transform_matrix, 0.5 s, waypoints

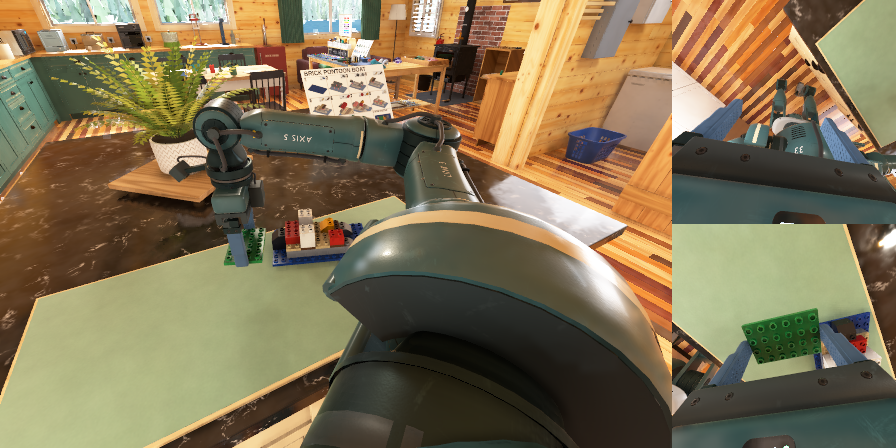R 405 -391 122, 0 1 -100, 54 -84 0, 95. L 312 164 487, 0 0 -100, 0 -100 0, 110. Base. Head -64 35. Camera 68 -79 459, 36 -73 -57, -90 -44 0
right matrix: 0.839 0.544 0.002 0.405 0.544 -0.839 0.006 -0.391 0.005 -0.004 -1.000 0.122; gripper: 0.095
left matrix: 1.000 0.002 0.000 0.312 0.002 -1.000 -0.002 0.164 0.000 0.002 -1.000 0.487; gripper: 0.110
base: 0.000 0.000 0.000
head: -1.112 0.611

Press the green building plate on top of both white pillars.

right matrix: 0.829 0.559 -0.003 0.382 0.559 -0.829 -0.001 -0.511 -0.003 -0.001 -1.000 0.119; gripper: 0.085
left matrix: 1.000 0.002 0.001 0.312 0.002 -1.000 -0.002 0.164 0.001 0.002 -1.000 0.487
